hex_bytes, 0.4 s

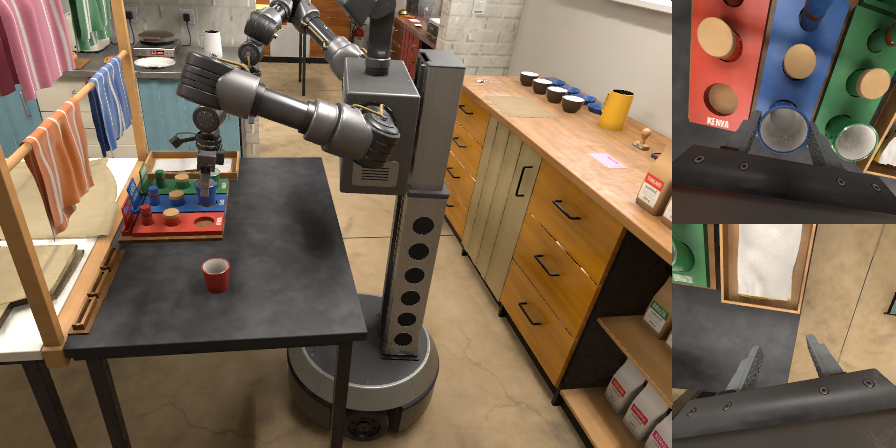R -265 554 1557, -10 99 -1, -49 -4 87, 61. L -333 643 1213, -14 99 -2, -16 0 99, 61. Base. Camera 722, 3 52 85, 100 -5 0

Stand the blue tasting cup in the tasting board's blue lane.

8008008008008008007277FB80185E800800800783800800800
